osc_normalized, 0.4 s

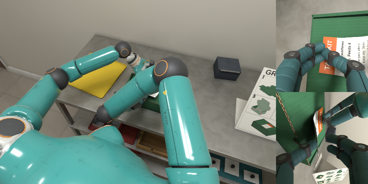R 450 -3 978, 85 -39 -35, 38 -1 93, 17, tips 0 -17 145, 12 16 146, -12 17 147. L 554 -16 956, 14 -62 -77, -98 2 -19, 0, tips 0 7 144, 12 -2 146, -12 -1 144. Base. Camera -40 -137 1633, 58 21 -79, 34 -94 0

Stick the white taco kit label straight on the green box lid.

[0.001, 0.004, -0.004, 0.000, 0.000, 0.000, 0.73, 0.000, 0.000, 0.000, 0.000, 0.000, 0.000, 0.000, 0.000, 0.000, 0.000, 0.000, 0.000, 0.000, 0.000, 0.000, 1.00, 0.000, 0.013, 0.000, 0.000, 0.000, 0.000, 0.000, -0.008, 0.003, 0.000, 0.000, 0.000]
